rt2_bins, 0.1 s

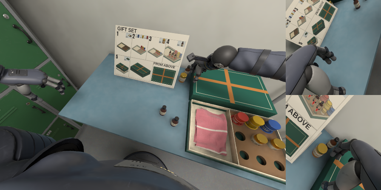R 602 -154 136, 0 0 -100, 100 9 0, 61, tips 15 9 124, 24 84 125, 7 85 126, -10 41 66, -21 39 60. L 267 441 204, 0 0 -100, -71 70 0, 65, tips 15 -7 125, 24 -87 126, 6 -87 125, -10 -40 66, -21 -39 59. Base. Head 14 55. Camera 120 18 555, 56 14 -82, 24 -97 0

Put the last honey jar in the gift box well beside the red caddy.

0 128 128 128 128 128 128 94 128 128 128 128 128 128 128 128 128 128 128 128 128 128 128 128 127 128 128 128 128 80 128 128 128 128 128 128 128 128 128 128 128 128 128 128 128 128 128 130 128 128
